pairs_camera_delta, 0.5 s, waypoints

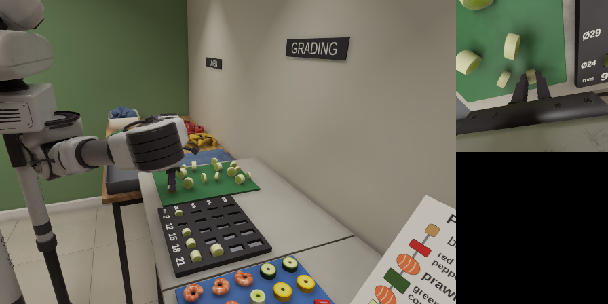R -197 118 947, -3 93 36, 34 35 -87, 17. Base. Camera 492, 3 -93 -36

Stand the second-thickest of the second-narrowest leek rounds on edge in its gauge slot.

position x=+11 y=-20 z=-27 grip=-3 | base forward=+0 left=+0 turn_left=+0.0
